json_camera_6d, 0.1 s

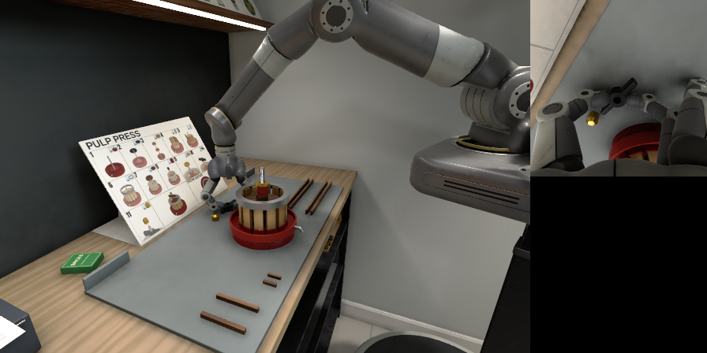R -112 99 912, 1 93 35, 97 -9 21, 22, tips 0 -26 157, 30 116 164, 0 20 159, -30 118 163. Base. Camera 429, -2 -94 -35
{"arm": {"position": [-0.112, 0.099, 0.912], "rotation": [-0.226, -0.343, 0.912, 0.974, -0.094, 0.207], "gripper": 0.022, "thumb": [0.000, -0.026, 0.157], "index": [0.030, 0.116, 0.164], "middle": [0.000, 0.020, 0.159], "ring": [-0.030, 0.118, 0.163]}, "base": [0.000, 0.000, 0.000]}

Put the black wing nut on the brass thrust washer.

{"arm": {"position": [-0.113, 0.097, 0.912], "rotation": [-0.227, -0.343, 0.912, 0.974, -0.094, 0.207], "gripper": 0.007, "thumb": [0.000, -0.018, 0.154], "index": [0.030, 0.110, 0.169], "middle": [0.000, 0.009, 0.153], "ring": [-0.030, 0.110, 0.169]}, "base": [0.000, 0.000, 0.000]}
